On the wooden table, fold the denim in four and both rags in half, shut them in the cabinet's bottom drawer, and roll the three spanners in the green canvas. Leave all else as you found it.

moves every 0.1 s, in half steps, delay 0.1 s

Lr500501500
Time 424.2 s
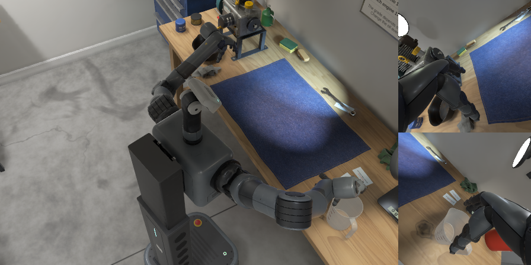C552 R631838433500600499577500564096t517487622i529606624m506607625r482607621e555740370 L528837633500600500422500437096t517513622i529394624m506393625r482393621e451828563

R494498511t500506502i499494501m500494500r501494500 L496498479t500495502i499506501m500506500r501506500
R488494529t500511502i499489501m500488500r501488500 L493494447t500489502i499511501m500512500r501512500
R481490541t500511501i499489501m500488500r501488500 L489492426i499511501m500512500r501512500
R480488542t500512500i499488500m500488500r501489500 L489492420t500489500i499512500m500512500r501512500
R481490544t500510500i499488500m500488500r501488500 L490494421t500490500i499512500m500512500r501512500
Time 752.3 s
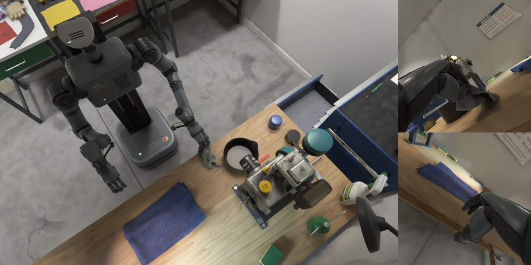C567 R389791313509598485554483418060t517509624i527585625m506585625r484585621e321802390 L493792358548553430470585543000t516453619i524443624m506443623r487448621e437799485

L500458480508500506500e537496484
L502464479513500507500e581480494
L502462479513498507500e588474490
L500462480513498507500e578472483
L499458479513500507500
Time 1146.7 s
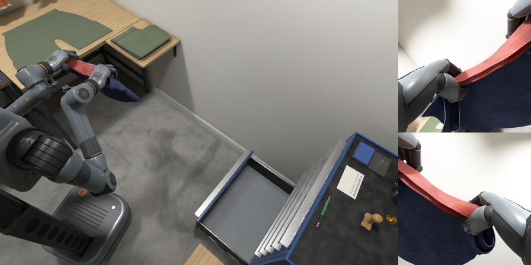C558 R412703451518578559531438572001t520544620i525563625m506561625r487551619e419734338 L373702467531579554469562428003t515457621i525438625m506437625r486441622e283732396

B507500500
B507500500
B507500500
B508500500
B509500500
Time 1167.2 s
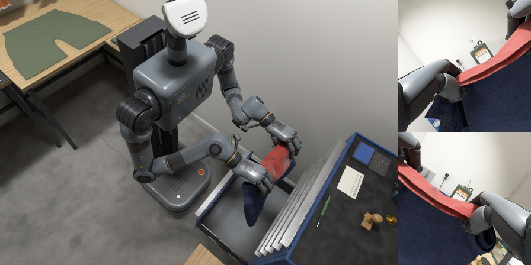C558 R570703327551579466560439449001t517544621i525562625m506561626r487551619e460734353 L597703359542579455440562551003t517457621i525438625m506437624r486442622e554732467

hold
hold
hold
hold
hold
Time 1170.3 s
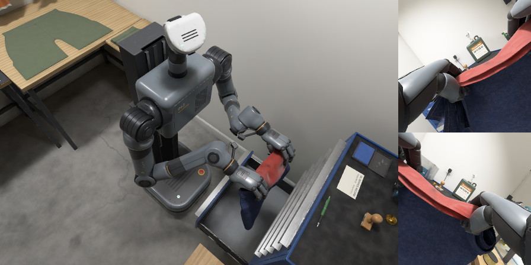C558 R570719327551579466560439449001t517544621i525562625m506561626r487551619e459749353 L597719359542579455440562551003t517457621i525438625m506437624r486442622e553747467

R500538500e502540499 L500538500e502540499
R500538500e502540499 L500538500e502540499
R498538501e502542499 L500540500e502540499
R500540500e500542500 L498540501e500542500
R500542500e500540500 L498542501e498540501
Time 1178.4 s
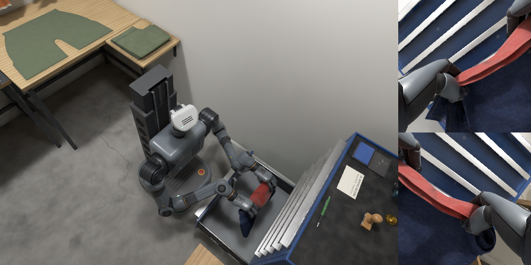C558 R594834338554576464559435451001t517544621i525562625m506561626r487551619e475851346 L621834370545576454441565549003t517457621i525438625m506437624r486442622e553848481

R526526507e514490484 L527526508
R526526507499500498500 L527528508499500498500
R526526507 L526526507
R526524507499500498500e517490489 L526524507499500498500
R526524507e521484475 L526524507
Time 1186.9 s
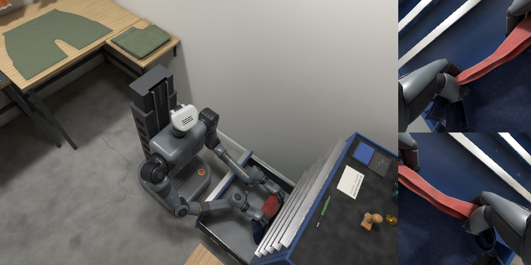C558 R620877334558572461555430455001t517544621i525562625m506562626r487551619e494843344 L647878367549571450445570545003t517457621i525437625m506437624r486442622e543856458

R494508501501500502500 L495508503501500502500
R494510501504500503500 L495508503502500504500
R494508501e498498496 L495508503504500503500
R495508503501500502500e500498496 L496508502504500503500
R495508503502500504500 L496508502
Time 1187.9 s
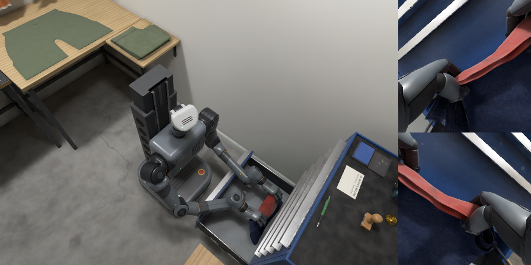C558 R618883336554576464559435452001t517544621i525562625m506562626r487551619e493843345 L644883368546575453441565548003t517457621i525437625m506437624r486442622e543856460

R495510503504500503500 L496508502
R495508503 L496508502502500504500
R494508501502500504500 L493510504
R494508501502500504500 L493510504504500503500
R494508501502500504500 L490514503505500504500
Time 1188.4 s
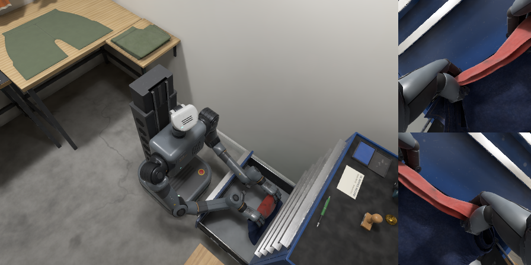C558 R616886336552578466561438450001t517544621i525562625m506562626r487551619e491844345 L643885369544577454440563549003t517457621i525437625m506437624r486442622e543855462

R492508502502500504500 L490514503503500505500
R492508502504500503500 L488514504503500505500
R492508502504500503500 L489516506505500504500
R492508502502500504500 L489518506505500504500
R494506501503500505500 L489518506504500507500e507498517
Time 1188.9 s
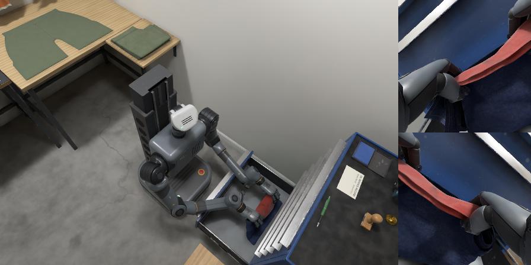C558 R614888337550580468562440449001t517544621i525562625m506562626r487551619e490845345 L641886369542579456438560551003t517457621i525438625m506437624r486442622e543855463

R494508501 L488520507504500507500e509498518
R495508503502500504500 L492520511505500504500
R494508505502500504500 L493522513505500506500
R497508506505500504500 L492526515505498506500
R496510505 L492524515505498506500
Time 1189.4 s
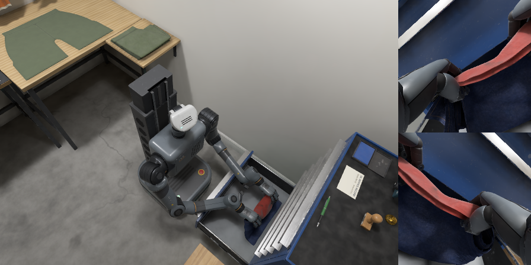C558 R612890337548582469564444448001t517544621i525562625m506562626r487551619e488846346 L639888368539582458437557552003t517457621i525438625m506437624r486442621e545855466

R494508505502500504500 L489526513505500506500
R500502500500500500500 L503500501500500500500 B500500500
hold
hold
R499504498 L501502497
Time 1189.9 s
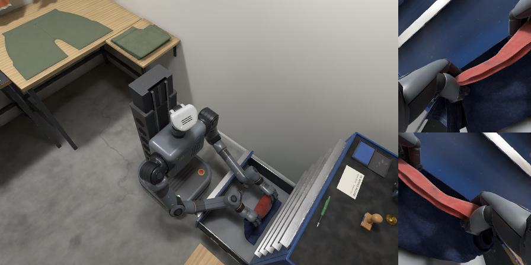C558 R612890338547583471564445447001t517544621i525562625m506562626r487551619e488846346 L639888370539582458436556552003t517457621i525438625m506437624r486442621e545855466

hold
hold
hold
R498502496 L499502498
hold
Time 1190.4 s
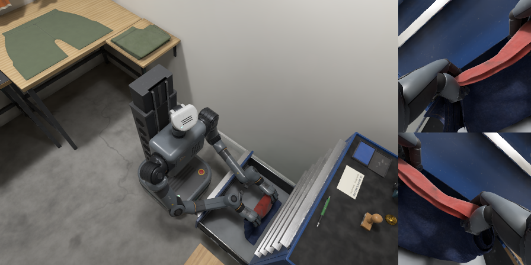C558 R612890338547583471564445447001t517544621i525562625m506562626r487551619e488846346 L639888370539582459436556552003t517457621i525438625m506437624r486442621e545855466

R499502498
hold
R500502500
L500500500
R500502500
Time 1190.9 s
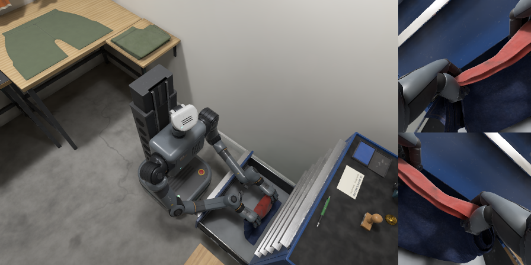C558 R611890337547583471564445447001t517544621i525562625m506562626r487551619e488846346 L639888369539582459436556552003t517457621i525438625m506437624r486442621e545855466

R500502500 L501500502
R501502502
L501500502
hold
R501502502 L501500502
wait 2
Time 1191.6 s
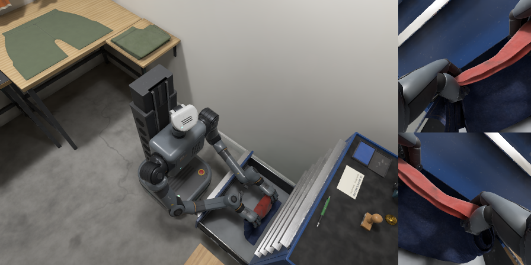C558 R611890337547583471564445447001t517544621i525562625m506562626r487551619e488846346 L639888369539582459436556552003t517457621i525438625m506437624r486442621e545855466

hold
hold
R499496498503500505500 L501496497503500505500
R499490498506500511500 L499494498507500510500
R501484497507500510500 L498490501509500509500
R500486500507500510500 L498494501510502511500
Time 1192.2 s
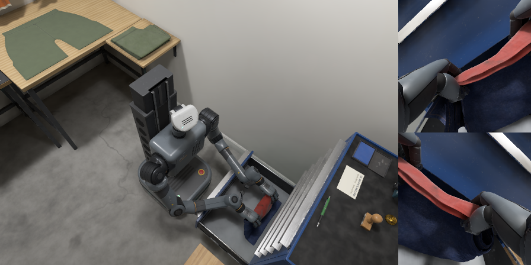C558 R611889337544586472566449446001t517544621i525562625m506562626r487551619e488847346 L639888369536585461434553554003t517457621i525438625m506437624r486442621e549853469

R496494500508500511500 L496500500511502512500
R494502501509500513500 L494504501511500512500m500511496
R491506500511502512500 L491506500511500512500
R492506502510500511500 L494506501508500511500
R495504503506500508500 L496502500505500506500t505471484e520488508
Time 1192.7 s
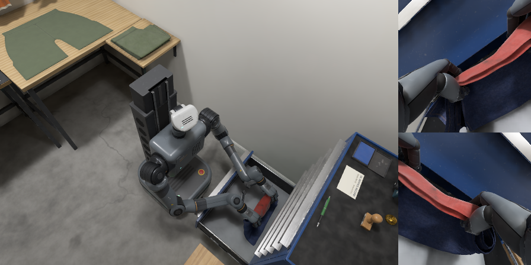C558 R610889337534592480571461441001t517544621i525562625m506562626r487551619e488847347 L637889370526592469429540559003t517457621i525438625m506438624r486442621e558849473

L498500501i498523490e512492505
L499500503501500502500e504498503
L501500502e501500502
hold
hold
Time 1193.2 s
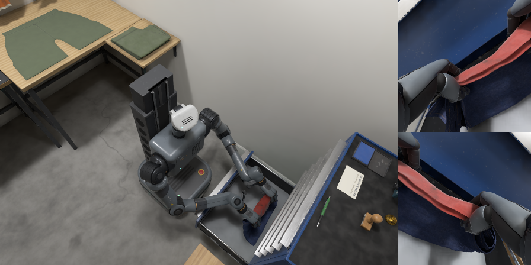C558 R609889338531593483572465440001t517544621i525562625m506561626r487551619e488847347 L637889370523593472428536559003t517458622i525438625m506438624r486442621e561848474

hold
hold
hold
hold
R500500500
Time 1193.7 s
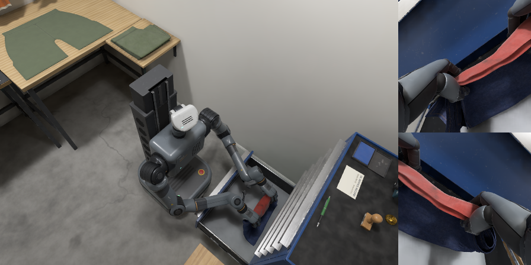C558 R609889338531593482572465440001t517544621i525562625m506561626r487551619e488846347 L637889370523593472428536560003t517458622i525438625m506438624r486442621e561848474

L500500500
R500500500e502486499 Le495490496
Re503476501 L500500500e492482493
R500500500e502470504 Le488478490
Re503468505 Le487476489
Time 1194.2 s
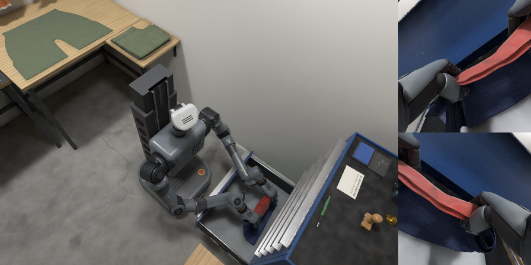C558 R609889338531593482572465440001t517544621i525562625m506561626r487551619e489844347 L637889370523593472428536559003t517458622i525438625m506438624r486442621e560846473

Re505462506 Le486472487
Re506460508 Le487468484
R500500500e506460508 Le487470484
Re508460507 Le487470484
R499498498e508464507 Le487472484
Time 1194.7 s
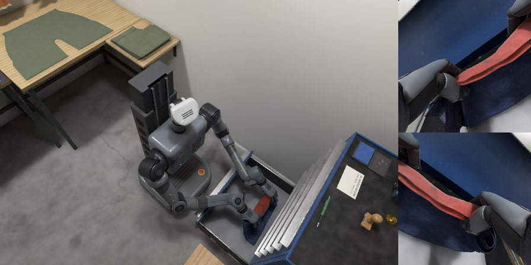C558 R609890338531593483572465440001t517544621i525562625m506561626r487551619e490834349 L637889370523593472428536560003t517458622i525438625m506438624r486442621e557838469

Re508468507 Le490476485
R500498500e507476505 Le492482489
Re505482504 L498498501
hold
hold
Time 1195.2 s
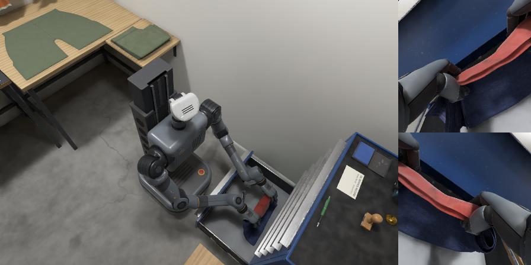C558 R609889338531594483572465440001t517544621i525562625m506561626r487551619e493826351 L636889370523593472428536560003t517458622i525438625m506438624r486442621e554832466

hold
hold
hold
R498500501 L500500500
R496502500 L498502501501500502500
R494506501501500502500 L494504501
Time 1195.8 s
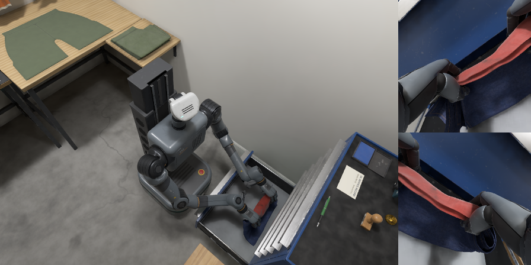C558 R609890338531594483572465440001t517544621i525562625m506561626r487551619e492826351 L636890370522593472428535560003t517458622i525438625m506438624r486442621e554832466

R492508502502500504500 L492506502504500503500
R492508502502500504500 L492508502
R492506502504500503500 L492506502502500504500
R492506502 L492508502502500504500
R492506502502500504500 L492506502504500503500
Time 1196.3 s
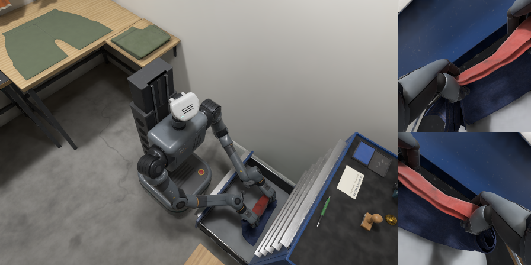C558 R607892338529595485573468440001t517544621i525562625m506561626r487551619e491826351 L634891371520594474427532560003t517458622i525438625m506438624r486442621e554832466

R492506502502500504500 L492508502504500503500
R492506502504500503500 L492506502502500504500
R492506502 L492508502502500504500
R494506501502500504500 L492508502504500503500
R494508501502500504500 L492508502504500503500
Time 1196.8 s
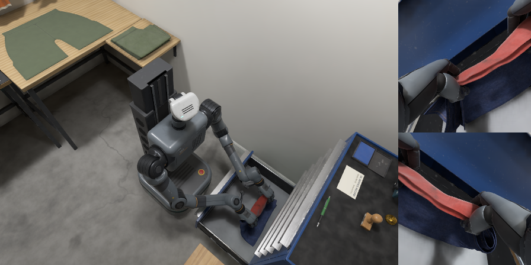C558 R605894339526596487574472439001t517544621i525562625m506561626r487551619e490827351 L632894371517596477426528561003t517458622i525438625m506438624r486442621e554832467

R492506502504500503500 L494506501502500504500
R492506502 L494506501502500504500
R492506502502500504500 L492506502504500503500
R492508502502500504500 L492506502504500503500
R492506502504500503500 L493506504504500503500
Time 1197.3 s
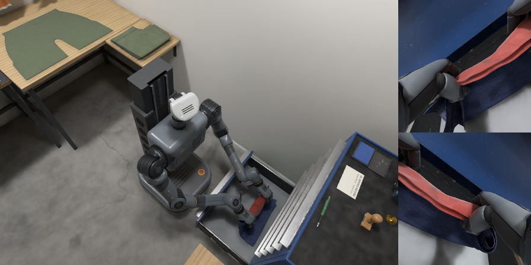C558 R603896339523597489575475438001t517544621i525562625m506561626r487551619e489828351 L630896372515597479425525561003t517458622i525438625m506438624r486442621e555832467

R492506502 L492506502502502504500
R492506502502500504500 L492508502502500504500
R492508502502500504500 L492506502502500504500
R492506502504500503500 L492506502504500503500
R492506502504500503500 L493506504504500503500
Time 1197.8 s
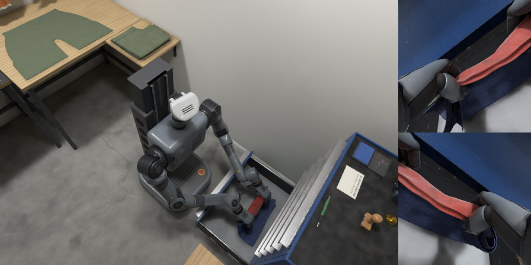C558 R601898340521597491575478438001t517544621i525562625m506561626r487551619e488828352 L628898373512597481425521562003t517458622i525438625m506438624r486442621e555832467

R492506502502500504500 L492506502502500504500
R492508502502500504500 L492506502502500504500
R492506502502500504500 L492506502
R492506502502500504500 L492506502504500503500
R492506502502500504500 L492506502
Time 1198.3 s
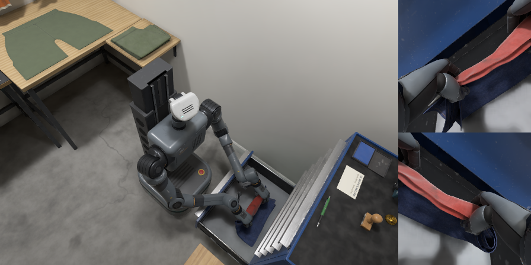C558 R598900341518598493576482437001t517544621i525562625m506561626r487551619e487829352 L625900373510598483424518563003t517458622i525438625m506438624r486442621e555832468

R492508502504500503500 L494506501502500504500
R492506502504500503500 L492508502502500504500
R492506502 L492506502502500504500
R492506502502500504500 L492506502502500504500
R492508502 L492506502504500503500
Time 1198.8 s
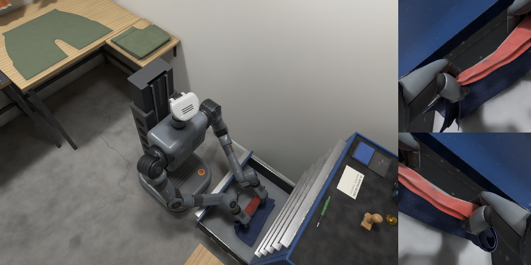C558 R596902341515599496576486437001t517544621i525561625m506561626r487551619e485829352 L623902374506599485424514563003t517458622i525438625m506438624r486442621e555832468

R492506502502500504500 L492506502504500503500
hold
hold
R500500500 L500500500
hold
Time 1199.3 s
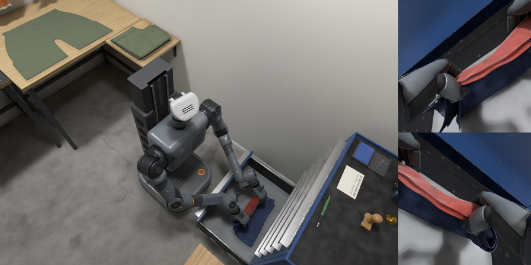C558 R595903342514599497576487437001t517544621i525561625m506561626r487551619e485830352 L622903374505599487423512563003t517458622i525438625m506438624r486442621e555832468

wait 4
R498500501503500501500 L498500501
R496504500 L494504501502500504500
R491506500504500503500 L492506502
R491508500503500505500 L494506501504500503500
R492506502503500505500 L492506502505500504500
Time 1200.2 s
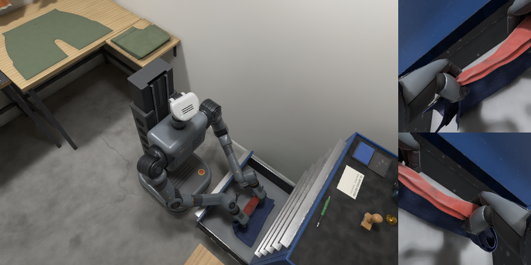C558 R594904342513599499577489437001t517544621i525561625m506561626r487551619e484830352 L621904374504599488423511563003t517458622i525438625m506438624r486442621e555832468

R492506502505500504500 L492506502503500505500
R491506500505500504500 L492506502503500505500i498522491
R493506499 L493506499
R494506501502500504500 L493506499504500503500t505470484e509496500
R492508502505500504500 L492508502505500504500e510496502
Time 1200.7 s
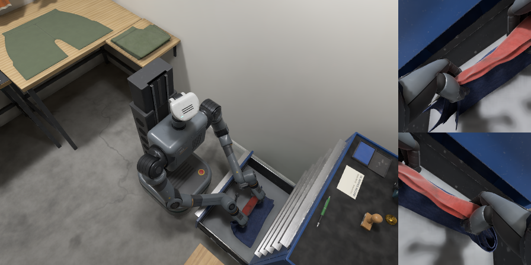C558 R592906342509600502577494437001t517544621i525561625m506561626r487551619e484830352 L619906375500600491423506563003t517458622i525438625m506438624r486442621e555832467

R492506502505500504500 L492506502503500505500
R491506500503500505500e500498491 L492506502503500505500r500503499
R492506502505500504500 L492506502504500503500
R494506501504500503500 L492508502504500503500
R494506501504500503500 L492508502503500505500
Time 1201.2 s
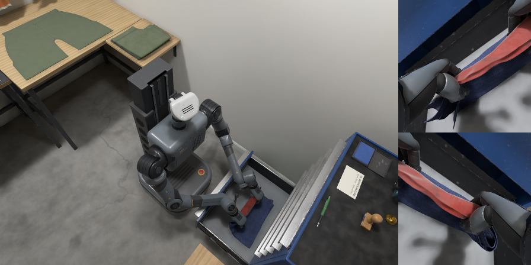C558 R589908343505600505577500436001t517544621i525561625m506561626r487551619e484830351 L616908375496600494423501564003t517458622i525438625m506438624r486442621e557831467

R496504500 L494504501
R498500501501500502500
hold
hold
R500500500
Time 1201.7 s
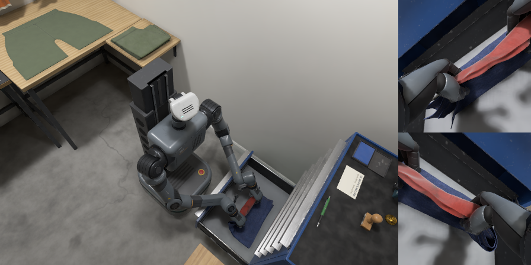C558 R588909343503600507577502436001t517544621i525561625m506561626r487551619e484830351 L615909376494600495423498564003t517458622i525439625m506438624r486442621e557831467

hold
hold
hold
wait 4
R498502501501500502500t503523488i498480492m500487494r500501500 L500500500503500501500t504475487i498519492m500510496r500501500
Rt501508497i499489496m500493497r500505501 Lt502490496i499511496m500506498r500499500
